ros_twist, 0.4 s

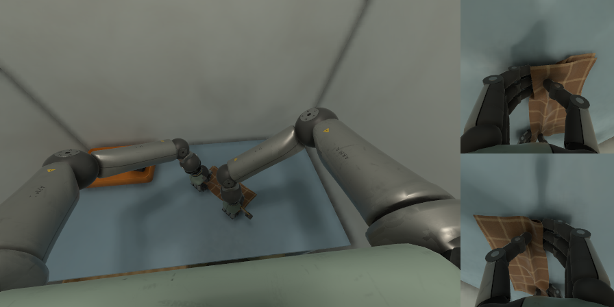R 398 -59 821, 12 -10 -99, -67 72 -15, 18, tips 0 -18 145, 23 17 147, 0 17 147, -23 17 147. L 539 81 822, 12 -14 -98, 67 -72 18, 19, tips 0 19 145, 23 -17 146, 0 -17 146, -23 -17 146. Base. Head -6 53. Camera 130 -8 1591, 60 -6 -80, -10 -100 0

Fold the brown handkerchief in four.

right_twist: {linear: {x: -0.028, y: 0.031, z: -0.002}, angular: {x: 0.20, y: 0.19, z: 0.00}}
right_gripper: {position: 0.032}
right_thumb: {thumb_x: 0.000, thumb_y: -0.021, thumb_z: 0.000}
right_index: {index_x: 0.000, index_y: 0.022, index_z: 0.000}
right_middle: {middle_x: 0.000, middle_y: 0.023, middle_z: 0.000}
right_ring: {ring_x: 0.000, ring_y: 0.023, ring_z: 0.000}
left_twist: {linear: {x: -0.029, y: 0.032, z: -0.003}, angular: {x: 0.19, y: 0.17, z: 0.00}}
left_gripper: {position: 0.034}
left_thumb: {thumb_x: 0.000, thumb_y: 0.022, thumb_z: 0.000}
left_index: {index_x: 0.000, index_y: -0.022, index_z: 0.000}
left_middle: {middle_x: 0.000, middle_y: -0.022, middle_z: 0.000}
left_ring: {ring_x: 0.000, ring_y: -0.022, ring_z: 0.000}
cmd_vel: {linear: {x: 0.000, y: 0.000}, angular: {z: 0.000}}
head: {pan: 0.00, tilt: 0.00}
